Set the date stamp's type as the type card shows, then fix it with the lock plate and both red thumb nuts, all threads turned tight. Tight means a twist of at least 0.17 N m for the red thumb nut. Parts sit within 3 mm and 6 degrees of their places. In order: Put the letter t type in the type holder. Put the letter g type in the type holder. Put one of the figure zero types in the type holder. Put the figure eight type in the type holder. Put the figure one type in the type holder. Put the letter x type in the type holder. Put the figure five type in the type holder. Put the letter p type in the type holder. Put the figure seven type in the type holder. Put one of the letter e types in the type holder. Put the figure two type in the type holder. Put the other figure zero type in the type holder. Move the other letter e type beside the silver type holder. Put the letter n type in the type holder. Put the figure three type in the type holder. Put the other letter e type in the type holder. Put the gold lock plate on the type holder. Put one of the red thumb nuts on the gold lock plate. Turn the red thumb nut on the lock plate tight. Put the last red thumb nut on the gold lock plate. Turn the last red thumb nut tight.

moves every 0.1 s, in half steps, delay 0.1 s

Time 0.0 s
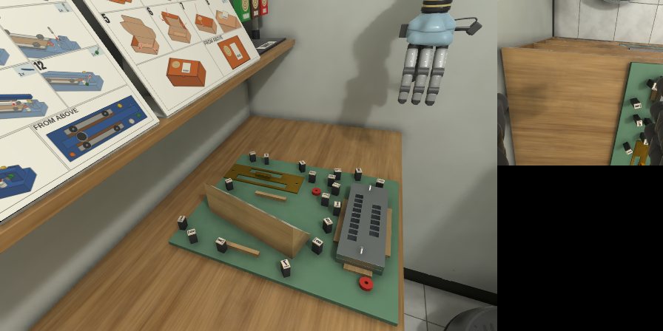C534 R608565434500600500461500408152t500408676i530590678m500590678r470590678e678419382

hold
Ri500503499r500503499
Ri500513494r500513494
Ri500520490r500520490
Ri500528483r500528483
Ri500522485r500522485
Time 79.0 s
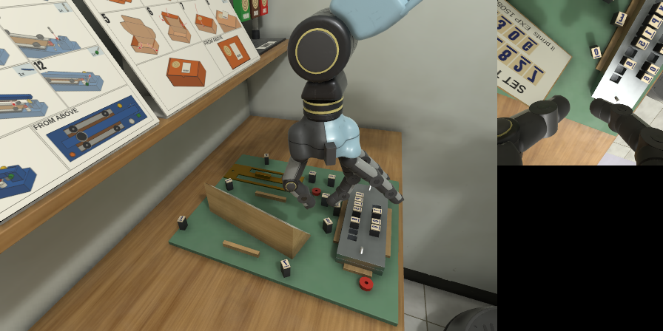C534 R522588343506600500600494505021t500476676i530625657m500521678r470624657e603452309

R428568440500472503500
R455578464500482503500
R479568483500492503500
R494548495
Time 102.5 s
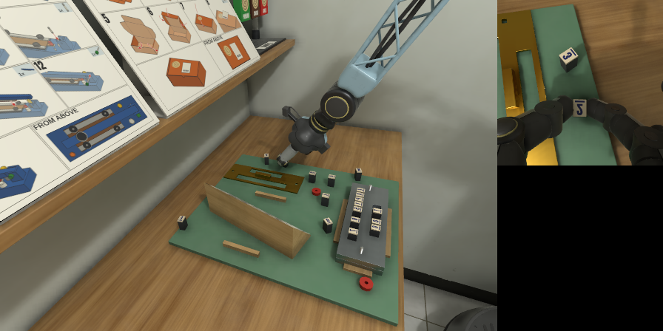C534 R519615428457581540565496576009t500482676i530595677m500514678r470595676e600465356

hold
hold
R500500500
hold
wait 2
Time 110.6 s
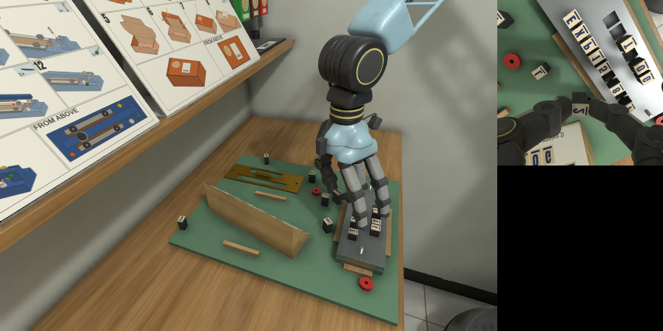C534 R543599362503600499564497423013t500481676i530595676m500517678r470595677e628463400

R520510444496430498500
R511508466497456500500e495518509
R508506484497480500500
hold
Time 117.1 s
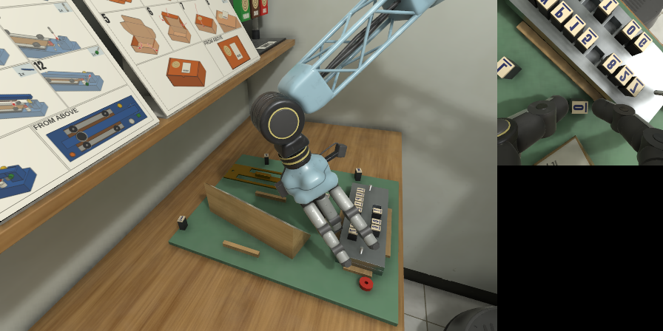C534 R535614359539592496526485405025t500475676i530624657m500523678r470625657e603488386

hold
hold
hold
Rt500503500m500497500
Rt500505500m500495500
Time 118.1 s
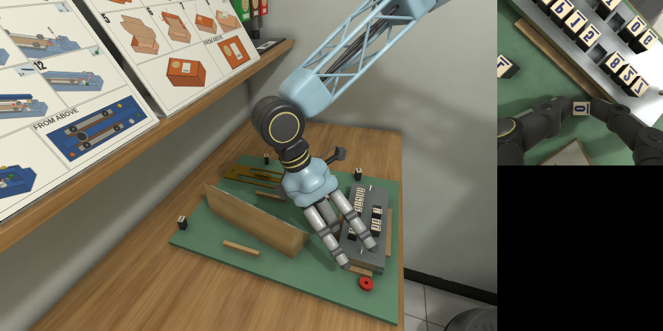C534 R535615360539592497526485405015t500480676i530624657m500518679r470625657e603490387

Rt500506497i500493506m500490495r500494505
R500492500t500507498i500493506m500489496r500493506
R500478500t500507498i500492506r500492506
R504456499500494503500i500492506r500492506
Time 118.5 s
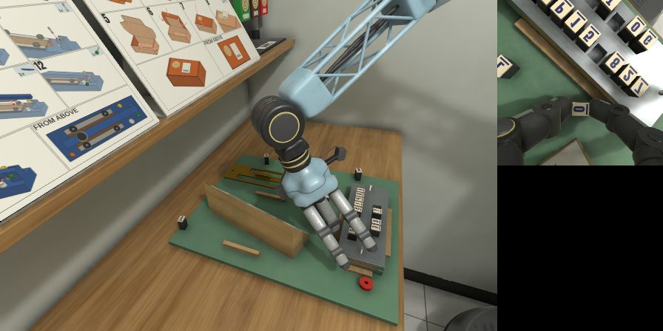C534 R535615359539592497526485405014t500480675i530619661m500517677r470620661e603489387

R512434499499484506500i500492506r500492506
R520428497499468506500i500492505r500492505
R530444497501452507500i500492505r500492505
R540470497502440506500i500492505r500492505e530446502
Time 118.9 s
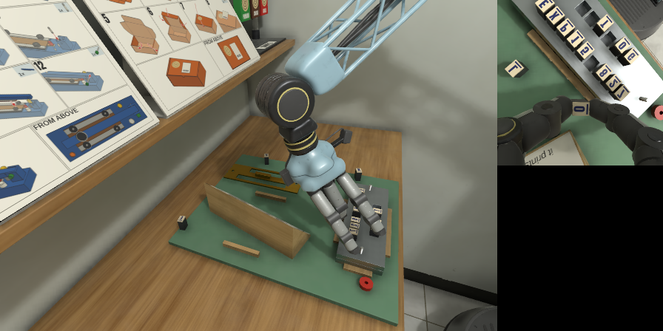C534 R537602359535593502542486410013t500480676i530609669m500517677r470609669e609476387

R546486497504434505500i500492505r500492505e526454500
R546498497506434501500i500492504r500492504e519462495
R542506495506436498500e513470490
R535510496506448498500e505480491
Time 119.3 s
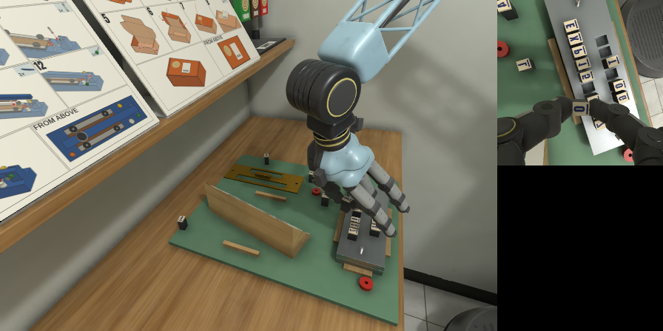C534 R545600359528594518574490434013t500480676i530600674m500517677r470600674e613469387

R523508497505464496500i500496501r500496501
R513506500503482498500
R504504499
hold
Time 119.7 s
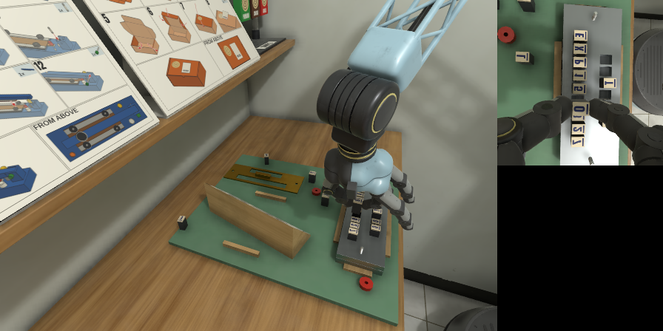C534 R550601359523593528590491457013t500480676i530595676m500517677r470595676e613466385

R500498500500500500500
hold
R503502500
R504506502500498500500
R504510502
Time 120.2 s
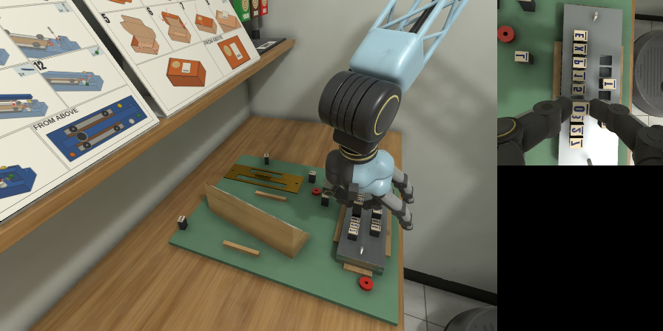C534 R551602359523593529590491457013t500480676i530594676m500517677r470594676e613466385

R503510500
R502510499
R499510498
R500510500
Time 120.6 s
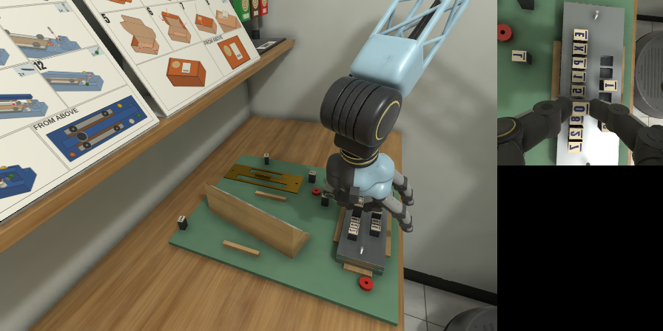C534 R551604359523593529590491458013t500480676i530594676m500517677r470594676e613466385

R500510500
R500510500
R500510500
R500510500
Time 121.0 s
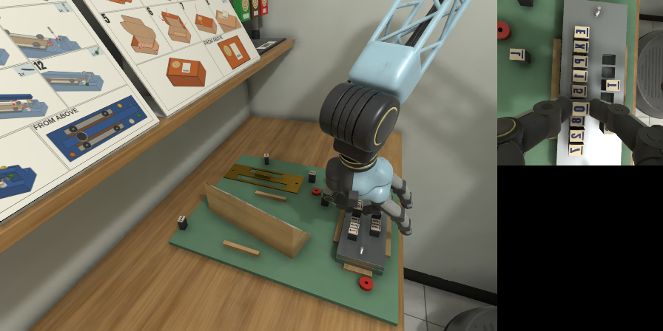C534 R551606359523593529590491458013t500480676i530594676m500517677r470594676e612468385

R500510500
R500510500
R500510500
R500508500
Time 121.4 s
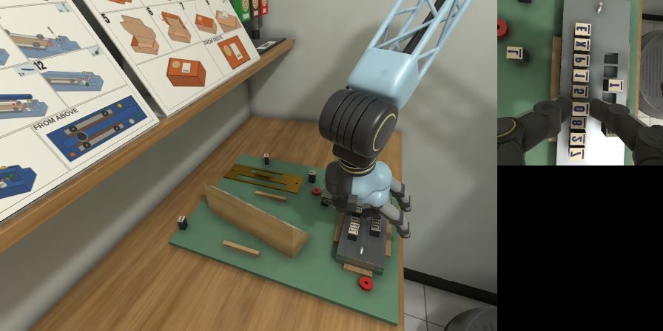C534 R551609359523593529590491458013t500480676i530594676m500517677r470594676e611469385

hold
hold
hold
Rt500504499m500495499
R500498500t500501500m500499500
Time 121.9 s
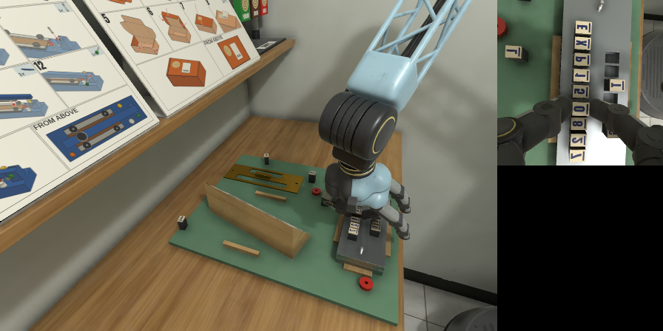C534 R551609359523593529590491458013t500480676i530594676m500517677r470594676e611470385

Rt500499500m500501500
hold
Rt500499499m500501499
Rt500498500i500502499r500502499
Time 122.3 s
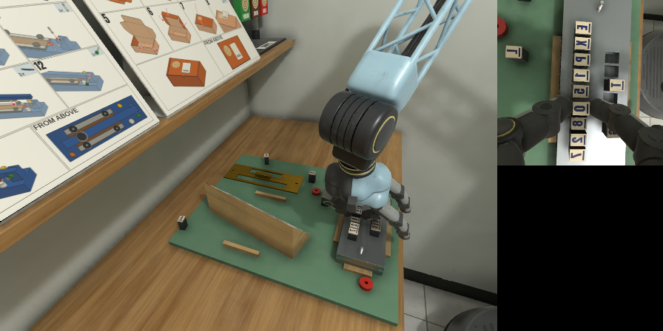C534 R551609359523593529590491458017t500479676i530594676m500519678r470594676e611470385

Rt500496500i500504498m500503500r500504498
hold
Ri500511495r500511495
Ri500514492r500518490
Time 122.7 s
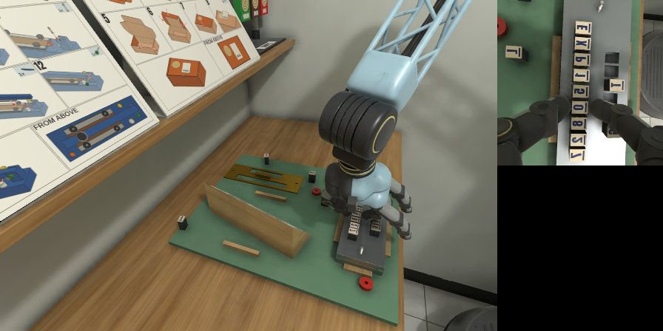C534 R551609359523593529590491458022t500476676i530597674m500521678r470597674e611470385

R500492500i500519488m500501500r500516490
R500478500i500518488r500515490
R490454500504508505500i500513491r500511492e515474496
R470426501507522512500i500507494r500508494e516460485
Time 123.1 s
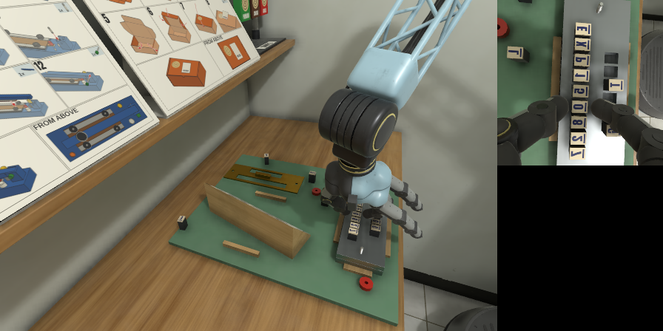C534 R551606359523593529590491458024t500475676i530620661m500522678r470618663e612467385

R440408504513542523500i500503497r500505496e513450467
R409402507520562535500e504450449
R392418508523576546500e489466440
R385444508521582550500e476484440
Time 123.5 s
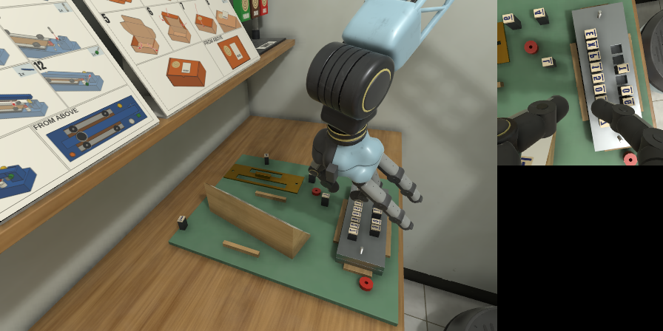C534 R540590360517594531576508435024t500475676i530624657m500522678r470624657e614459379

R385468508519580551500e466502443
R385488508515578552500e460516445
R387498507513576553500e458526446
R391502509510576555500e459530448
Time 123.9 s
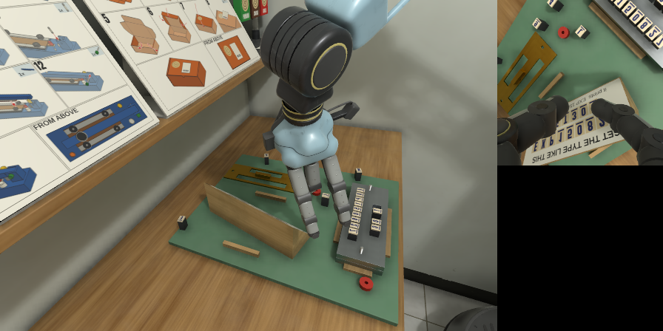C534 R516582361504593537520536409024t500475676i530624657m500522678r470625657e608459367

R389502507509574557500e458536449
R388504509505574559500
R385506508502576562500
R386516510499574561500
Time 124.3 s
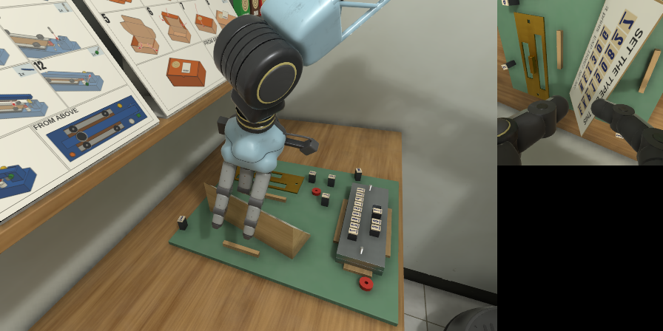C534 R490582363490589544449533421024t500475676i530624657m500522678r470625657e597469354

R387530507497572561500
R389546507495568562500e452590454
R397564507494562561500
R403578509491558557500
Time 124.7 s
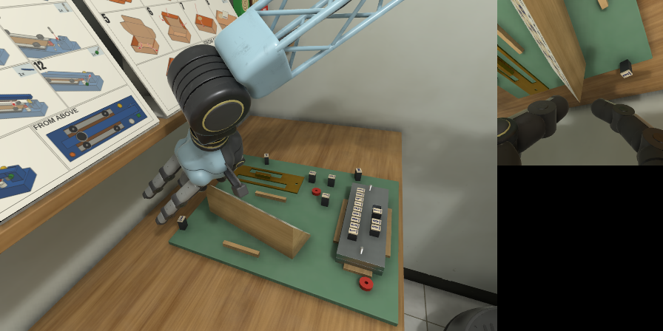C534 R469586365480585549411505454024t500475676i530624657m500522678r470625657e589482346

R416584507491548550500e460616445
R432586504492538542500e470612448
R457568503496522528500e483586468
R480550503498510514500
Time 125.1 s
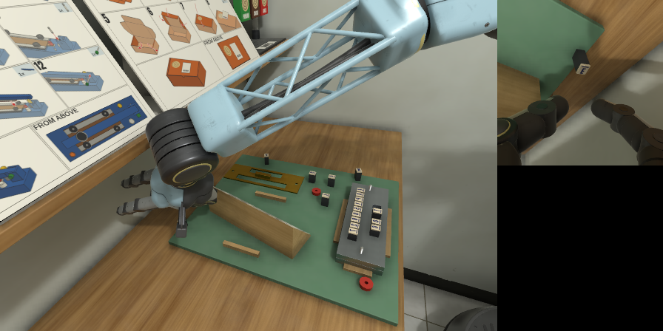C534 R450603366470579553405469493024t500475676i530624657m500522678r470625657e580511335

R495526504
R500512500501498502500
hold
hold
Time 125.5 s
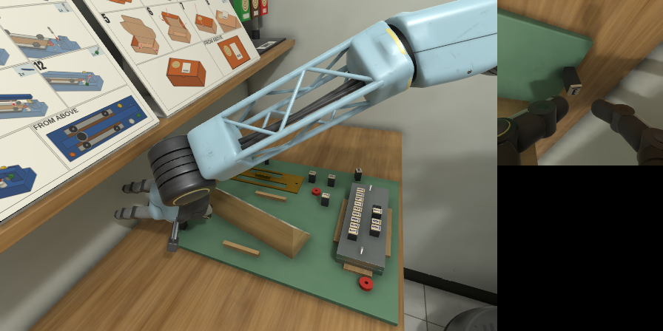C534 R449608366468578553406466494024t500475676i530624657m500522678r470625657e580514334

R501500502
hold
R501502502
R499516506500502500500
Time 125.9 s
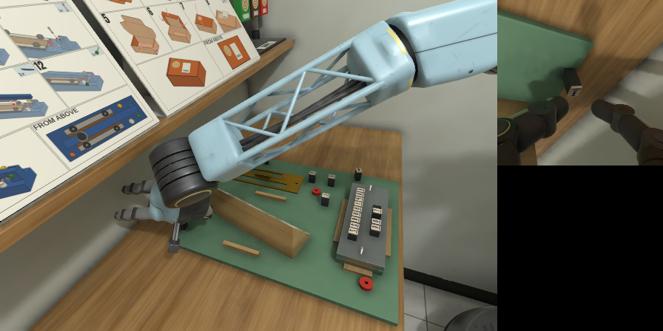C534 R449608366468578553406466494024t500475676i530624657m500522678r470625657e580514334

R499526506
R500532503
R498526501
R501520502
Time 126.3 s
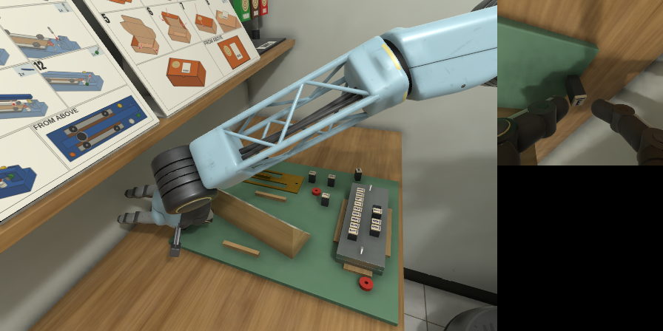C534 R449613367469578554406466495024t500475676i530624657m500522678r470625657e579520334

R500514500
R500504500
hold
R500500500
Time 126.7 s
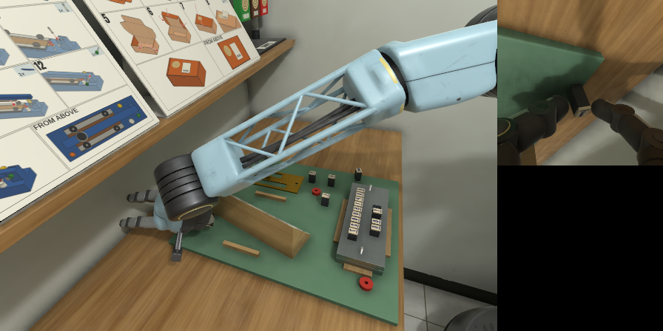C534 R449616367468578554406466495024t500475676i530624657m500522678r470625657e579521334

hold
Rt500502500m500499500
Rt500505500m500496500
hold
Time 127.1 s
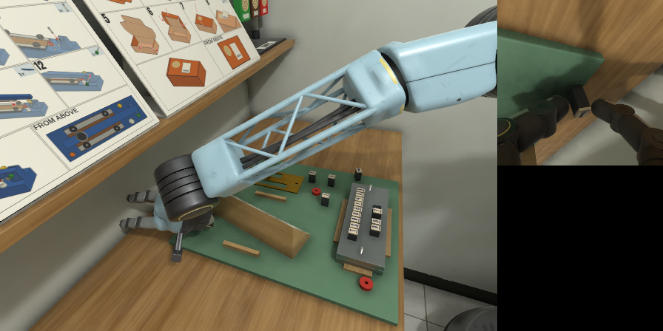C534 R449616367468578554406466495022t500477676i530624657m500521678r470625657e579521333

Rt500505500m500496500
Rt500505500m500496500
Rt500505500m500496500
Rt500502500m500496500
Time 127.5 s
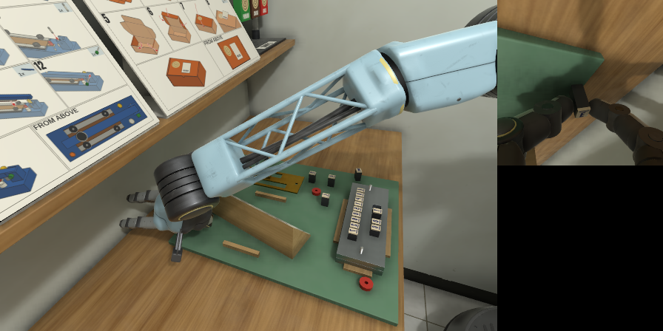C534 R449616367468578554406466495013t500481676i530624657m500518678r470625657e579521333

Rt500502499i500500501m500497499
Rt500504498i500496504m500492497r500497503
Rt500507497i500493506m500489495r500492507
R500496500i500493506r500491508
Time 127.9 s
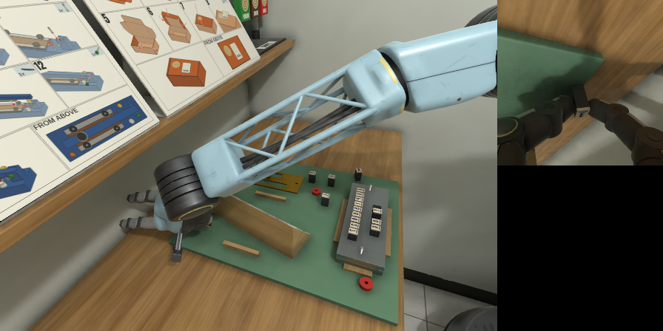C534 R449616367468578554406466495011t500482676i530623659m500516678r470623659e579521333

R500482500t500508497i500492506r500491507
R506464498i500492506m500491497r500491506
R521440494i500492506r500493505e509416518
R536426487499498498500i500492505r500492505
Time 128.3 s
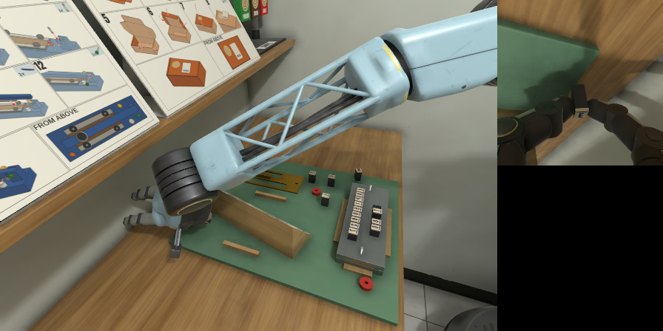C534 R450610366468578554406466495010t500482676i530612667m500515677r470610668e580513335

R552422482499498496500i500492505r500492505
R563430477499496496500i500493504r500494503
R569436472501496494500i500493504r500495503
R576440474499496493500i500494503r500496502
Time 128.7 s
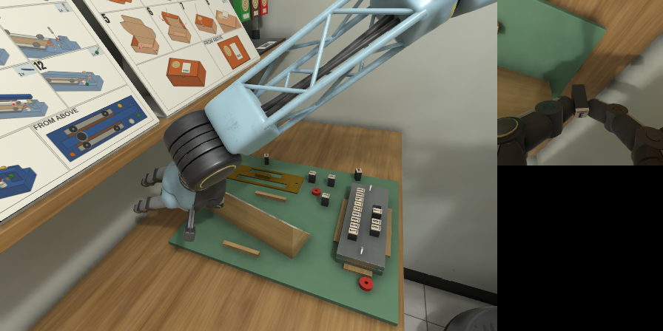C534 R460597363468578553406467492010t500482676i530604672m500515677r470603673e584492337

R588444467499494493500t500508497i500495502r500496502e546388504
R597448462499494493500
R611458457498494491500i500496502r500497501
R626476453500494490500
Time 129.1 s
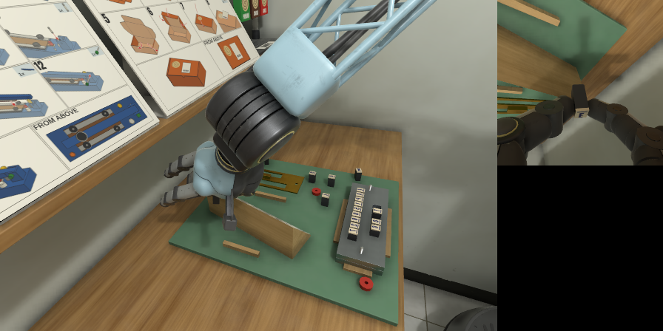C534 R478585356468579552405470488010t500482676i530598675m500515677r470599675e593468336

R636494450499492488500i500497501r500497501e557410486
R638506446499490488500e555422485
R635524449499492488500e544440481
R632546448500492490500e530460474
